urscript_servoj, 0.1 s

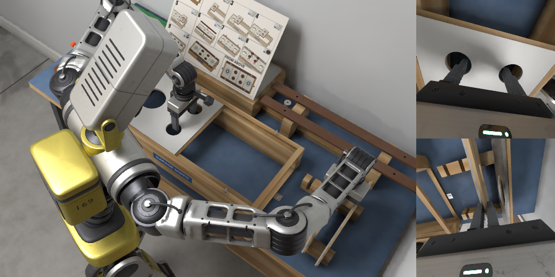R joints 104 49 -114 67 -75 82 -4, 534 -377 1013, -1 2 -100, 32 -95 -2, 9. L joints 104 41 -117 121 -89 69 6, 360 143 950, -1 0 -100, -95 -32 1, 78. Torso joints 458. Base. Camera -160 -691 2208, 35 47 -81, 83 -56 3
servoj([1.8228, 0.8552, -1.9863, 1.1619, -1.3055, 1.4376, -0.0700]) # right
rq_move(235) # right
servoj([1.8182, 0.7073, -2.0480, 2.1034, -1.5572, 1.2038, 0.0981]) # left
rq_move(74) # left
set_torso([0.458])
set_base([0.000, 0.000, 0.0000])

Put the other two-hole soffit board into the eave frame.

servoj([1.9003, 0.8465, -1.9592, 1.1400, -1.2940, 1.5417, -0.0755]) # right
rq_move(255) # right
servoj([1.8238, 0.7093, -2.0437, 2.1052, -1.5503, 1.2091, 0.0963]) # left
set_base([0.000, 0.000, 0.0002])
